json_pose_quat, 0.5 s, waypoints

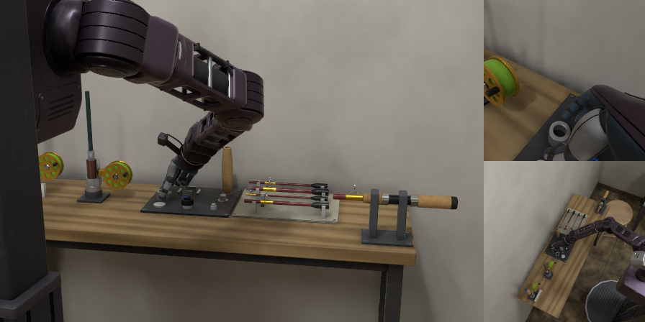R 578 -3 23, -16 48 -86, 95 32 0, 28, tips 13 11 104, 12 68 105, 6 36 62, -8 34 55, -18 33 50. Base. Camera -802 -627 537, 91 29 -28, 30 -95 0
{"arm": {"position": [0.578, -0.003, 0.023], "rotation": [0.213, -0.565, -0.782, -0.152], "gripper": 0.028, "thumb": [0.013, 0.011, 0.104], "index": [0.012, 0.068, 0.105], "middle": [0.006, 0.036, 0.062], "ring": [-0.008, 0.034, 0.055], "little": [-0.018, 0.033, 0.050]}, "base": [0.000, 0.000, 0.000]}

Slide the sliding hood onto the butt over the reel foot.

{"arm": {"position": [0.579, -0.003, 0.018], "rotation": [0.212, -0.566, -0.782, -0.153], "gripper": 0.024, "thumb": [0.013, 0.016, 0.104], "index": [0.012, 0.063, 0.105], "middle": [0.006, 0.037, 0.062]}}
